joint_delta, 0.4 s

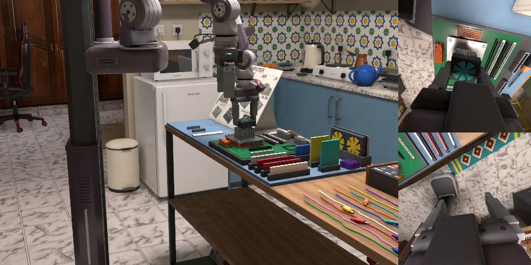R joints 39 -1 53 101 0 27 -40, 291 -379 295, 0 0 -100, 0 -100 0, 94. L joints -27 53 33 73 0 20 132, 433 1 123, 0 0 -100, 96 26 0, 62. Torso joints 914. Base. Camera 39 -1748 512, 12 96 -24, 99 -13 -1

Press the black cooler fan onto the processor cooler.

L500512502492497489513490 B500500500
